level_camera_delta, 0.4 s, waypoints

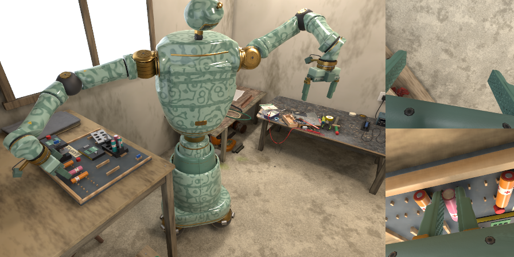R -487 595 677, 26 91 33, -78 0 62, 17. L 522 377 911, 0 100 0, 98 0 20, 110. Base. Camera 629, 0 50 86, 100 0 0

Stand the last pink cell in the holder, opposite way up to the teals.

R516461524472471485483 L500500500 B500500500
